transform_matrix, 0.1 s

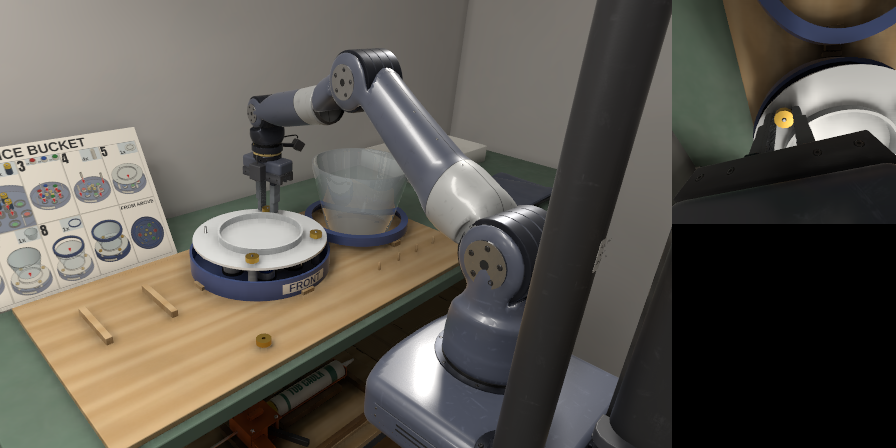R 695 -72 97, 0 0 -100, -98 -21 0, 26. Base. Camera -206 607 583, 64 -64 -42, -69 -72 4
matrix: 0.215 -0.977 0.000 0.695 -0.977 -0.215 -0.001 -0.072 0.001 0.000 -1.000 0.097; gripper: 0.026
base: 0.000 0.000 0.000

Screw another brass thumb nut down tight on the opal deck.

matrix: -0.002 -1.000 -0.010 0.694 -1.000 0.002 0.000 -0.071 0.000 0.010 -1.000 0.098; gripper: 0.000
